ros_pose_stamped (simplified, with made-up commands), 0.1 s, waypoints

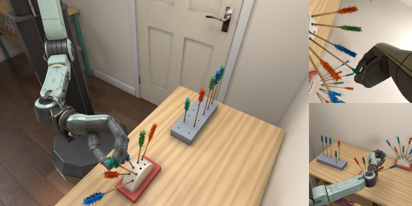R 737 -246 1007, 91 -34 -25, 40 87 29, 12, tips 19 40 149, 27 72 150, 5 71 150, -16 70 145. Base. Camera 1019 -400 1492, -50 54 -68, 73 68 1
pose: {position: {x: 0.7373, y: -0.2456, z: 1.0072}, orientation: {x: 0.255, y: 0.748, z: -0.018, w: 0.613}}
gripper: {position: 0.0124}
thumb: {thumb_x: 0.0194, thumb_y: 0.0400, thumb_z: 0.1487}
index: {index_x: 0.0272, index_y: 0.0720, index_z: 0.1496}
middle: {middle_x: 0.0053, middle_y: 0.0711, middle_z: 0.1501}
ring: {ring_x: -0.0155, ring_y: 0.0696, ring_z: 0.1452}
base: {forward: 0.0000, left: 0.0000, turn_left: 0.000}

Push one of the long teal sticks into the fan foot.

pose: {position: {x: 0.7373, y: -0.2465, z: 1.0053}, orientation: {x: 0.258, y: 0.749, z: -0.014, w: 0.610}}
gripper: {position: 0.0097}
thumb: {thumb_x: 0.0193, thumb_y: 0.0426, thumb_z: 0.1480}
index: {index_x: 0.0271, index_y: 0.0713, index_z: 0.1499}
middle: {middle_x: 0.0053, middle_y: 0.0706, middle_z: 0.1499}
ring: {ring_x: -0.0157, ring_y: 0.0689, ring_z: 0.1449}
base: {forward: -0.0005, left: 0.0000, turn_left: 0.000}
